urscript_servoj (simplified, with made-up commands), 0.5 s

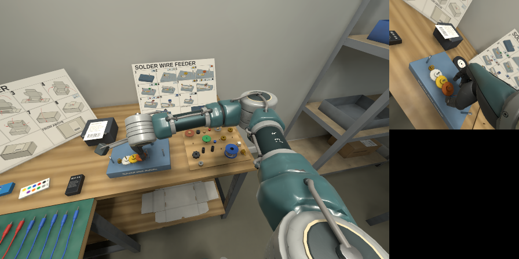R joints 82 41 -89 115 47 -78 76, 538 -49 83, 0 0 -100, 100 6 0, 31, tips 15 15 124, 15 78 125, 6 44 74, -10 40 65, -21 39 58. Torso joints 608. Base. Head -31 44. Camera 124 -45 553, 61 -37 -70, -52 -86 0
servoj([1.4318, 0.7095, -1.5615, 2.0124, 0.8128, -1.3543, 1.3224])
rq_move(174)
set_thumb([0.015, 0.015, 0.124])
set_index([0.015, 0.078, 0.125])
set_middle([0.006, 0.044, 0.074])
set_ring([-0.010, 0.040, 0.065])
set_little([-0.021, 0.039, 0.058])
set_torso([0.608])
set_base([0.000, 0.000, 0.0000])
set_head([-0.5424, 0.7684])

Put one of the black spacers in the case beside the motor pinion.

servoj([1.4692, 0.9057, -1.5273, 2.1587, 0.8529, -1.5081, 1.4712])
set_ring([-0.010, 0.040, 0.066])
set_little([-0.021, 0.039, 0.059])
set_head([-0.5408, 0.7685])
